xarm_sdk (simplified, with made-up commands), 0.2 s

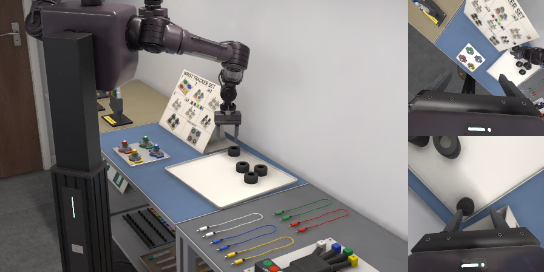R 468 -365 81, -1 1 -100, -39 92 1, 64. L 440 -50 501, 0 0 -100, 0 -100 0, 110. Base. Camera -1547 -992 971, 87 32 -38, 34 -94 0
right.set_servo_cartesian([467.8, -365.1, 81.5, 179.4, -0.1, -157.0])
right.set_gripper_position(492)
left.set_servo_cartesian([439.9, -49.6, 501.2, -179.9, 0.1, 0.0])
left.set_gripper_position(850)
base.move(0.0, 0.0, 0.0)

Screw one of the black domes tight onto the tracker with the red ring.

right.set_servo_cartesian([483.8, -388.7, 74.2, 179.9, 0.0, -160.1])
left.set_servo_cartesian([439.8, -49.6, 501.3, -180.0, 0.1, 0.0])
base.move(-0.1, -0.2, 0.0)
